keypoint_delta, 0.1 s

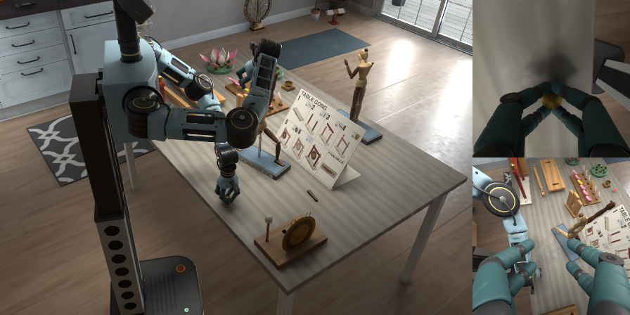R 62 737 1388, -21 78 59, 94 0 34, 44, tips 19 -30 130, 19 30 131, -19 30 131, -19 -30 131. L -20 1237 1295, 0 100 1, -89 0 -45, 0, tips 19 6 130, 19 -6 130, -19 -7 129, -19 9 130. Base. Camera 1266, 1 62 79, 100 -1 0

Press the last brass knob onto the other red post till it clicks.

R500500500496500499504500502m500501500r500499500 L500500500t499493497i500511495m500510496r500491496 B500500500
